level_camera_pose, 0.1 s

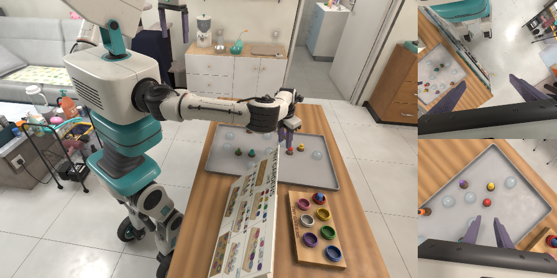R 342 678 809, 20 98 10, 47 -1 -88, 38. L -159 313 1140, 0 100 0, -77 0 64, 128. Base. Camera 781, 0 63 78, 100 0 0
R586669452520598510547499412038 L460578535500600500423500564128 B500500500

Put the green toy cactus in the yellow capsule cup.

R573670458518598507535500407038
